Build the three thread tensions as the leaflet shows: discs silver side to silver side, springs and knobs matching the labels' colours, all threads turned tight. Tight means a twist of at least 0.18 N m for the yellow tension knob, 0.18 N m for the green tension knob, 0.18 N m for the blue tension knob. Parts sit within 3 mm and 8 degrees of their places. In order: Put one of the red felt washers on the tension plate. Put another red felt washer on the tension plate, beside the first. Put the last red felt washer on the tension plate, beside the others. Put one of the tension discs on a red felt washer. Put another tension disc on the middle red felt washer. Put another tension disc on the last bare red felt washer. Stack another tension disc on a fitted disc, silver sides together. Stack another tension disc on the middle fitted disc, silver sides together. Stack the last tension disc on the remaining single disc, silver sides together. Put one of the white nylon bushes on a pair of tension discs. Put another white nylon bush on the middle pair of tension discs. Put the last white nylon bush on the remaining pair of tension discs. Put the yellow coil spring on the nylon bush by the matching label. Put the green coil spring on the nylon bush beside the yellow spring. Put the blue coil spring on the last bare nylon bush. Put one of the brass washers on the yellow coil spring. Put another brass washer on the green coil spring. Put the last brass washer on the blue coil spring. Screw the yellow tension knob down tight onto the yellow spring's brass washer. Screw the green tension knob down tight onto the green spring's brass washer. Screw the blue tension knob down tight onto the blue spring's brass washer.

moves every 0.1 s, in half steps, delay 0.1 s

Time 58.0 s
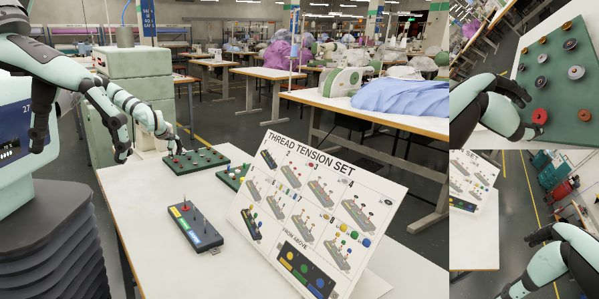C522 R461529323500600500599500484081t513490603i518589604m503590605e378510288 L447621541501600503458503409034t513484605i520438605m506438605e375550550

L498522501
L500522500
L500514500
L500506500
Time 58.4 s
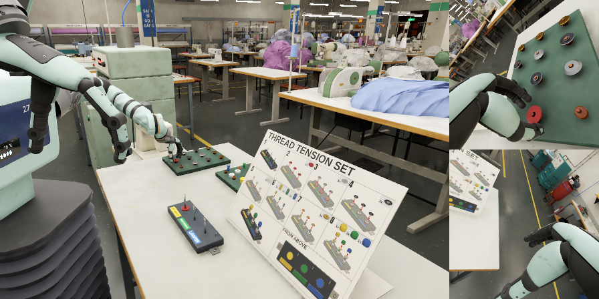C522 R460529323500600500599500484081t513490603i518589604m503590605e378510288 L447626541501600503458503409034t513484605i520438605m506438605e375554550

L497500499
hold
hold
Lt500496500i500503500m500502500
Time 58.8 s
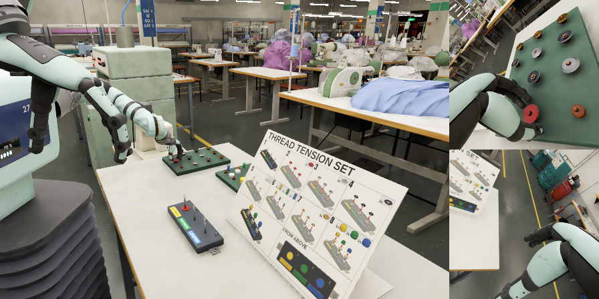C522 R460529323500600500599500484081t513490603i518589604m503590605e378510288 L447627541501600503458503409034t513484605i520438605m506438605e375554550

Lt500494500i500505500m500504500
Lt500494500i500505500m500504500
Lt500494500i500505500m500504500
Lt500495500i500505500m500504500
Lt500500499i500503500m500504500
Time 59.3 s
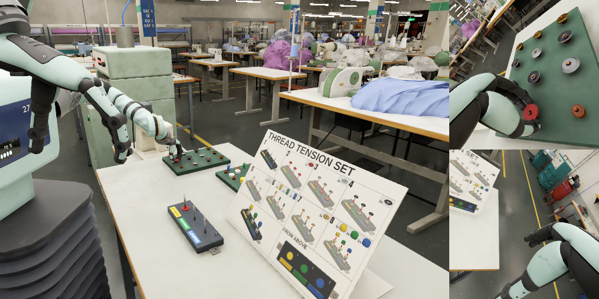C522 R460529323500600500599500484081t513490603i518589604m503590605e378510288 L447627541501600503458503409022t513478605i520443605m506442605e375554550

Lt500498499i499501500m499500500
Lt501493498i499503499m500501499
Lt501490498m500501499
L497490499m500502499
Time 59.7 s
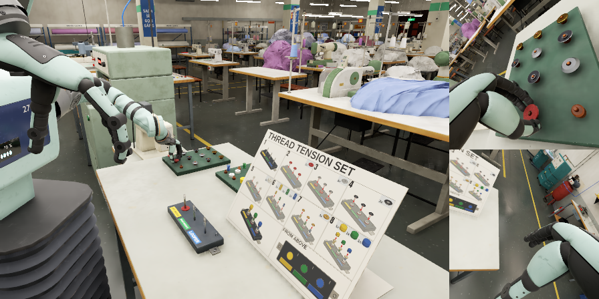C522 R460529323500600500599500484081t513490603i518589604m503590605e378510288 L447627541501600503458503409021t513477604i520444606m505443605e375554550

L497480499t500493499i500504499
L499470498
L507460493i499505499
L525448476500504500500e533470502
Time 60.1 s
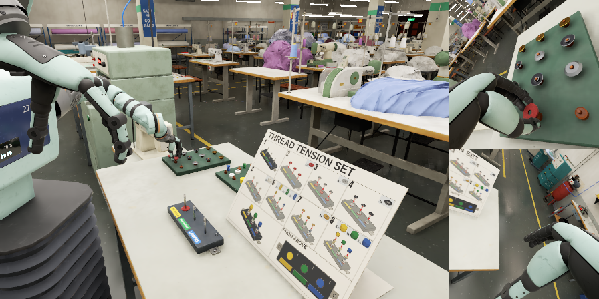C522 R460529323500600500599500484081t513490603i518589604m503590605e378510288 L448622541501600502458503409020t512476605i521444606m505443605e376550550

L546444457500510500500
L559456440500516500500
L563468430500520500500
L562482424500522500500e569544484
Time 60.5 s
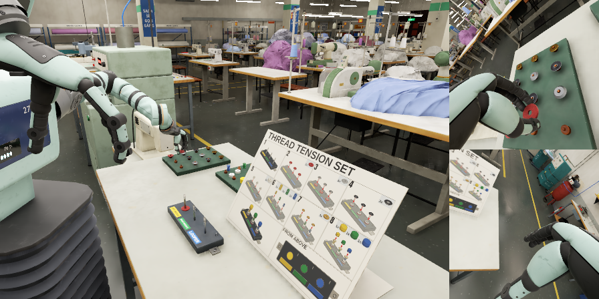C522 R461529323500600500599500484081t513490603i518589604m503590605e379511288 L458613531501600503450503413020t512476605i520444606m505444605e389547550

L560490418497522499500
L557494413497524499500
L550496410499526498500
L543498407499526498500
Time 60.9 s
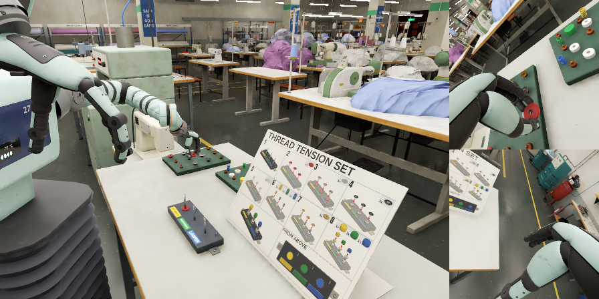C522 R460529323500600500599500484081t513490603i518589604m503590605e378511288 L472611513501600502436503423019t512476605i520444606m505444604e403561544

L538498406499524498500
L532498405499524498500t502494499
L525498405499524498500
L518498403498524501500
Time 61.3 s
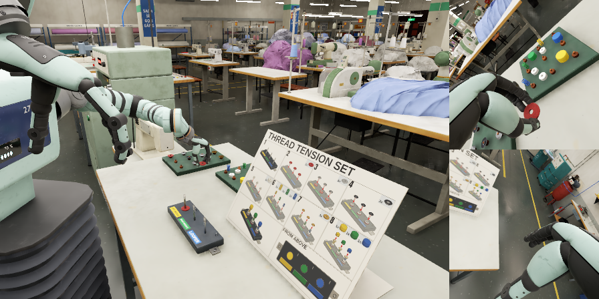C522 R461529323500600500599500484081t513490603i518589604m503590605e378511288 L480611492502600502423503436019t512476605i520444606m505444604e416572534

L513496402498524501500
L504496400499524498500
L499498399499524498500
L493498398497522499500
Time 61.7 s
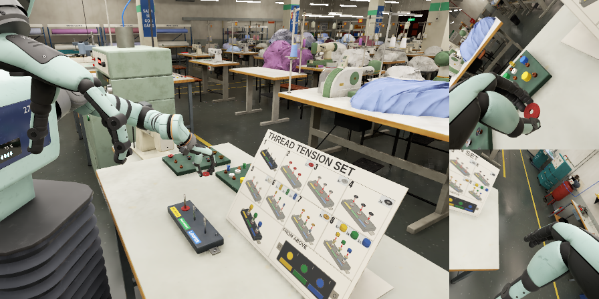C522 R461529323500600500599500484081t513490603i518589604m503590605e378511288 L483611470502600502413503451019t512476605i520444606m505444604e427579521

L487498400497522499500
L481500401498520501500
L479500405500516500500
L479500420
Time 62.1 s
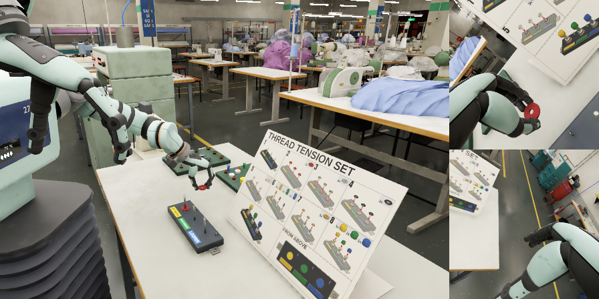C522 R460529323500600500599500484081t513490603i518589604m503590605e378511288 L480611448502600502406502465019t512476605i520444606m505445604e435585506

L480502436
L485506460
L490508478497500499500
L493504490
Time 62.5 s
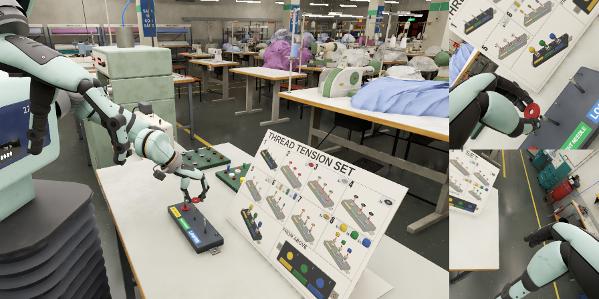C522 R460529322500600500599500484081t513490603i518589604m503590605e378511288 L477613435503600502406503467019t512476605i520444606m505445604e436589497

L496500501
hold
hold
hold
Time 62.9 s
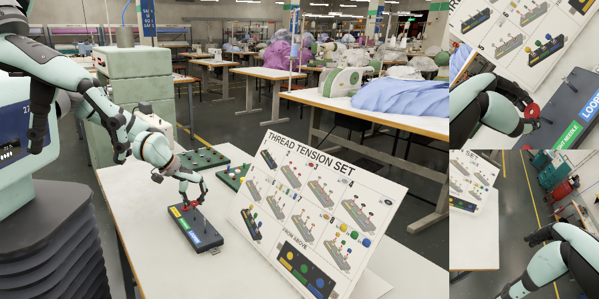C522 R460529323500600500599500484081t513490603i518589604m503590605e378511288 L477614434503600501406503467019t512476605i520444606m505445604e436589497

hold
hold
L499496503
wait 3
L496502505496500501500
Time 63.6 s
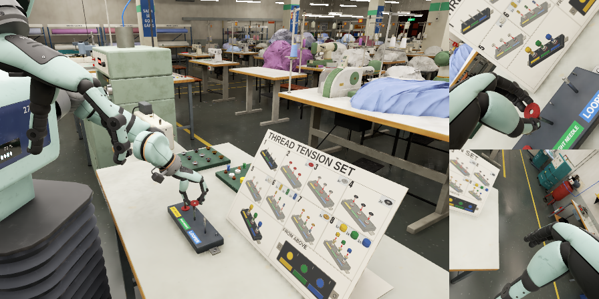C522 R460529323500600500599500484081t513490603i518589604m503590605e378511288 L477613435503600501406503467019t512476605i520444606m505445604e436589497

L494508509490500500500
L495508506
L497506502
L498504501498500501500
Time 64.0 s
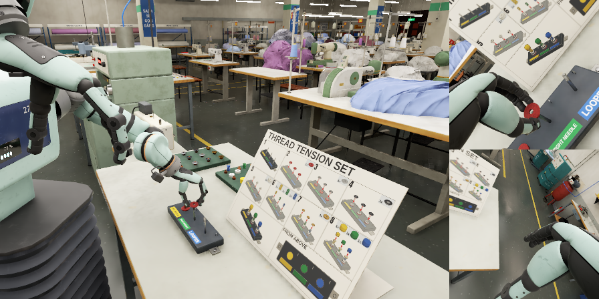C522 R460529323500600500599500484081t513490603i518589604m503590605e378511288 L476616435503600496406501467019t512476605i520444606m505445604e435589500

L498500501
hold
hold
L497504502
L497514502
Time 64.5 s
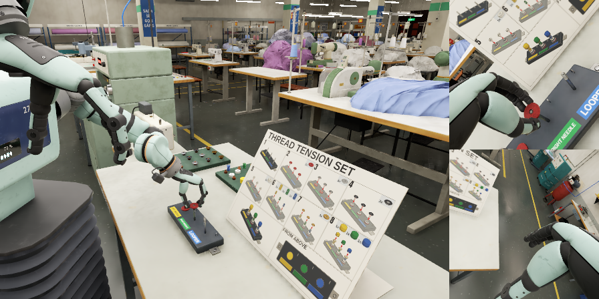C522 R460529323500600500599500484081t513490603i518589604m503590605e378511288 L476616435502600496406501467019t512476605i520444606m505445604e434589500

L498526501
L498534501499500498500
L498530501
L497522502499502498500
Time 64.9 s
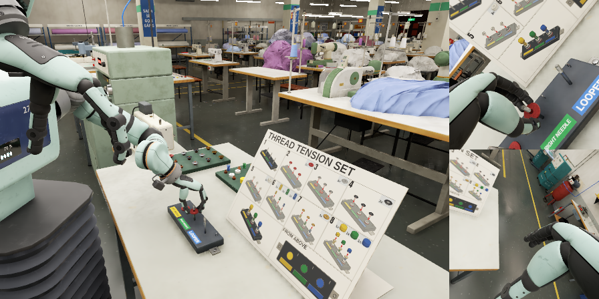C522 R460529323500600500599500484081t513490603i518589604m503590605e378511288 L476623435503600495406501467019t512476605i520444606m505445604e432591501

L497516502
L498510501
hold
hold
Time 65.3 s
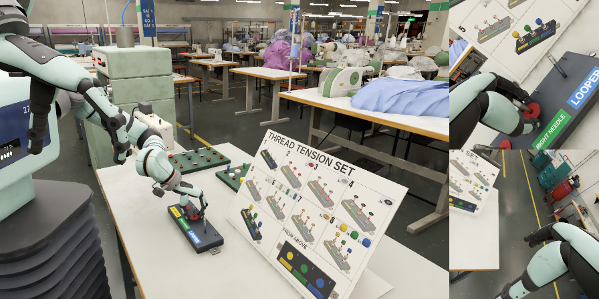C522 R460529323500600500599500484081t513490603i518589604m503590605e378511288 L476626435503600495405501468019t512476605i520444606m505445604e432591502

hold
Lt501497499i500503499
Lt499500500i500501500m500501500
L498496501500502500500t500501500i500499500m500499500
L498496501500504500500t500502500i500498500m500498500
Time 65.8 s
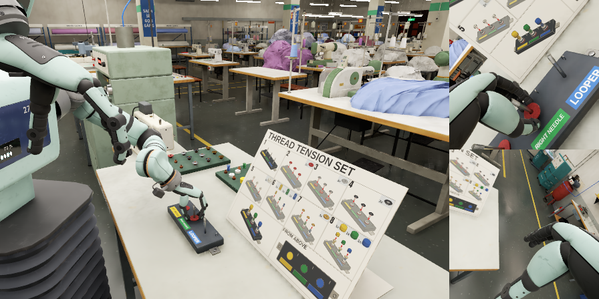C522 R460529323500600500599500484081t513490603i518589604m503590605e378511288 L476626435503600495405501468021t512477605i520443606m505445604e432591502

L498494501t500502500i500497500m500497500
L498488501t500503500i500497500m500496500
L498476501t501506500i500495500m500494501
L498462504i500497500m500496501e510488500
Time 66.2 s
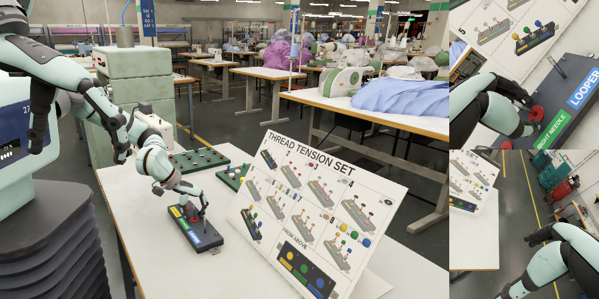C522 R460529323500600500599500484081t513490603i518589604m503590605e378511288 L476624435503600495405501469029t512481605i520439606m505440605e432591502

L500444514500496500500e513484505
L503432532500492500500
L505448564500484500500
L508472596501474502500
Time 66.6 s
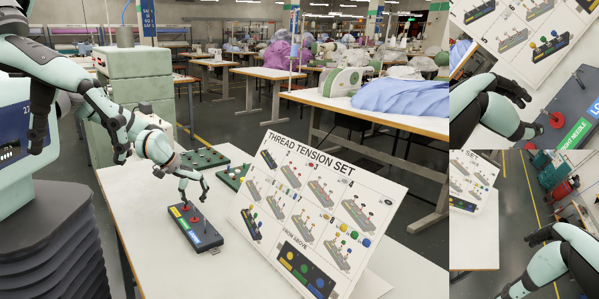C522 R460529322500600500599500484081t513490603i518589604m503590605e378511288 L477612443504600495407501463034t513484605i520437606m505438605e433587506

L506486612503470501500
L502492613503470501500
L496498612503470501500
L492498609503470501500
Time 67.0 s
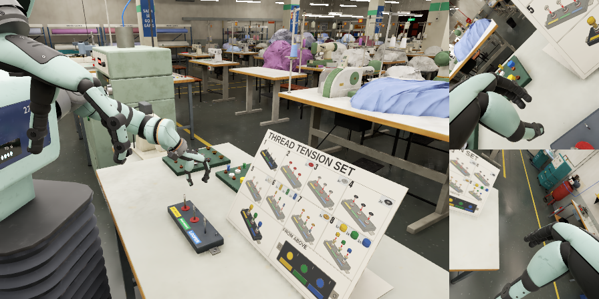C522 R460529323500600500599500484081t513490603i518589604m503590605e378511288 L478611467504600497417501444034t513484605i520437606m505438605e425582521

L490498609503470501500
L484498608501470502500
L479498604502472503500
L476498603504472502500
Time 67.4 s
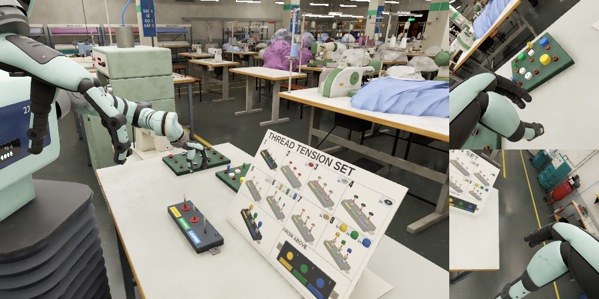C522 R460529323500600500599500484081t513490603i518589604m503590605e378511288 L474611490503600498432500427034t513484605i520437606m505438605e414574535

L471498602503470501500
L466498599503470501500
L460498598503470501500
L457496597504470502500
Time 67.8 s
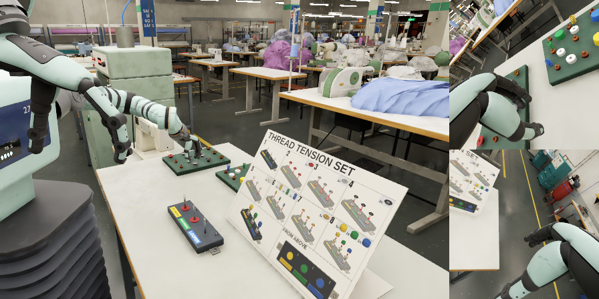C522 R460529323500600500599500484081t513490603i518589604m503590605e378511288 L467611512503600500450501414034t513484605i520437606m505438605e401562545

L453496595502470503500e443446527
L448498594501470502500e443448520
L443500594503470501500e441450516
L440502592504470502500e436470512
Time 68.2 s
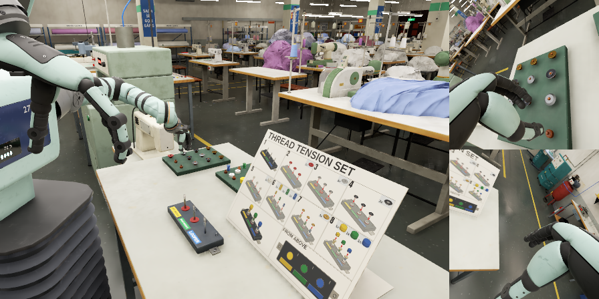C522 R460529323500600500599500484081t513490603i518589604m503590605e378511288 L456611533502600501470501404034t513484605i520437606m505438605e387550550

L435508588504472502500
L432516585504472502500
L440528572501482502500
L452536554501492502500
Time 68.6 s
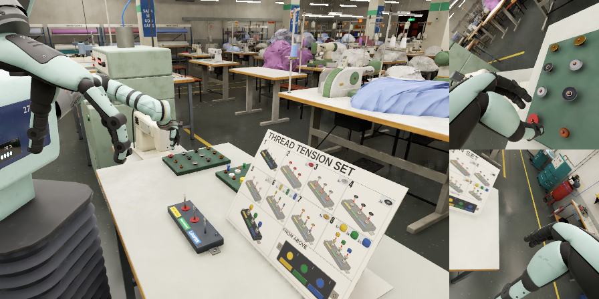C522 R460529323500600500599500484081t513490603i518589604m503590605e378511288 L443615551500600502488502401034t513484605i520437606m505438605e372551550

L470536530503498501500
L488530511
L497516499
L499504498
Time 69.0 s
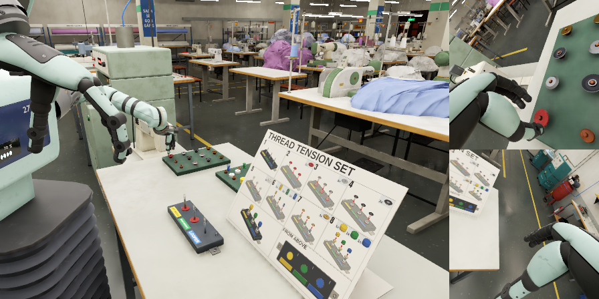C522 R461529323500600500599500484081t513490603i518589604m503590605e379511288 L440622555500600503489503401034t513484605i520437606m505438605e368555550

L497498499
hold
hold
hold
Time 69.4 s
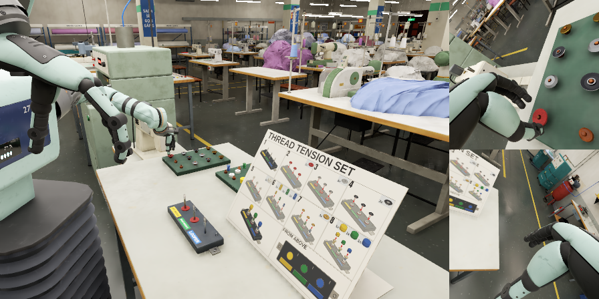C522 R460529323500600500599500484081t513490603i518589604m503590605e379511288 L440622555500600503489503401034t513484605i520437606m505438605e368555550

hold
L499496498
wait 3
L497510499
L499522498
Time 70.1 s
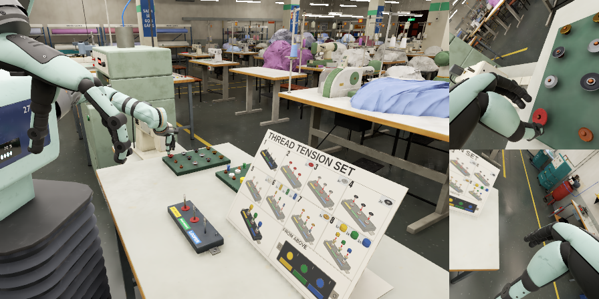C522 R460529323500600500599500484081t513490603i518589604m503590605e379511288 L439623555500600503489503401034t513484605i520437606m505438605e368555549

L499522498
L497516499
hold
hold
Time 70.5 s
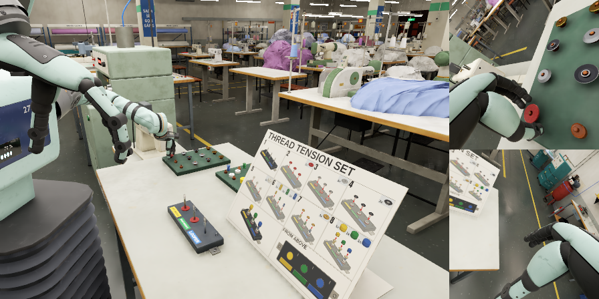C522 R461529323500600500599500484081t513490603i518589604m503590605e379511288 L440627555500600503489503401034t513484605i520437606m505438605e369558549

hold
Lt500493500i500507500m500505500
hold
Lt500493500i500507500m500505500
Lt500494500i500507500m500505500
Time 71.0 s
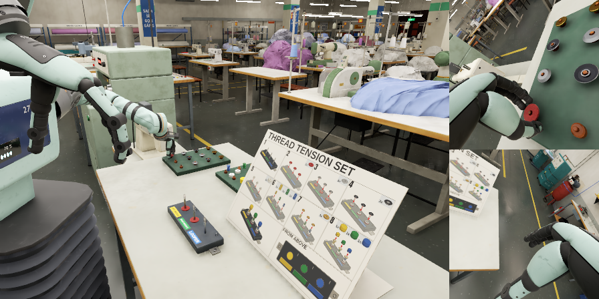C522 R460529323500600500599500484081t513490603i518589604m503590605e379511288 L440627555500600503489503401024t513479605i520443606m505442605e369558549

Lt500499500m500505500
Lt500498499i499503499m500501499
Lt500493498i499504499m500502499
Lt501490497i499503498
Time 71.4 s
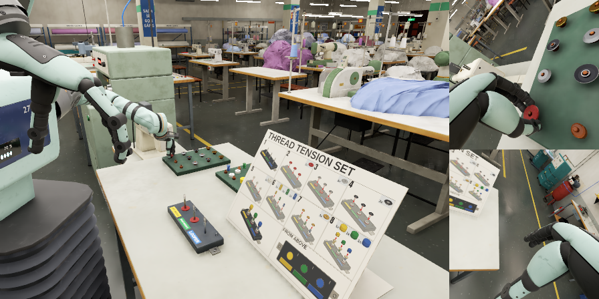C522 R460529323500600500599500484081t513490603i518589604m503590605e379511288 L440627555500600503489503401021t513479605i520446606m505444605e369558549

L499494498t501490498i499505499m500503499
L499486498
L499472498i499505499
L501462497t501492498
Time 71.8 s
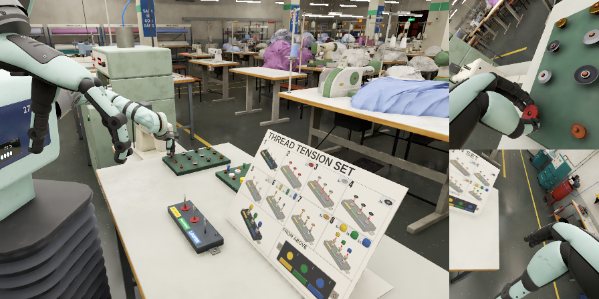C522 R460529323500600500599500484081t513490603i518589604m503590605e379511288 L440625555500600503489503401019t513477605i520446606m505444605e369556549

L512452482500502500500
L532444459500506500500
L549448437500512500500
L556464426500520500500
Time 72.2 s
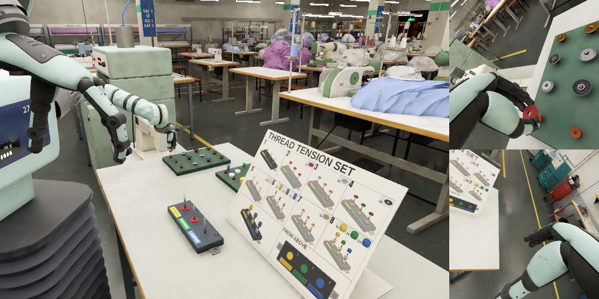C522 R460529323500600500599500484081t513490603i518589604m503590605e379511288 L445615548501600503485503401019t513477605i520446606m505444605e376551550

L558478419498526501500
L558488414498528501500
L555494411499530498500
L552496409499530498500e561558480
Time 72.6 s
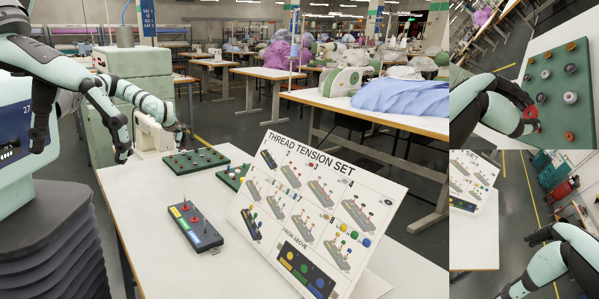C522 R461529323500600500599500484081t513490603i518589604m503590605e379511288 L458611530500600503467503406019t513477605i520446606m505444605e392551549

L549498406497530499500
L549498401497532499500
L544498402499532498500
L540498400499532498500
